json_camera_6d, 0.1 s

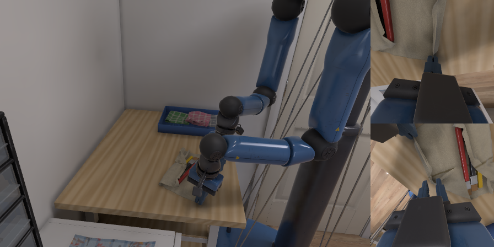R 112 155 883, -18 94 28, -77 -31 56, 22. L 49 244 791, -12 81 58, 83 40 -38, 2. Base. Camera 583, 6 -90 -44
{"right": {"position": [0.112, 0.155, 0.883], "rotation": [-0.614, 0.111, -0.781, -0.768, -0.312, 0.559], "gripper": 0.022}, "left": {"position": [0.049, 0.244, 0.791], "rotation": [0.539, -0.434, 0.722, 0.834, 0.398, -0.383], "gripper": 0.002}, "base": [0.000, 0.000, 0.000]}

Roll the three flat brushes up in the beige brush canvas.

{"right": {"position": [0.104, 0.150, 0.887], "rotation": [-0.713, 0.084, -0.696, -0.678, -0.332, 0.655], "gripper": 0.025}, "left": {"position": [0.049, 0.244, 0.791], "rotation": [0.539, -0.435, 0.722, 0.834, 0.398, -0.383], "gripper": 0.003}, "base": [0.000, 0.000, 0.000]}
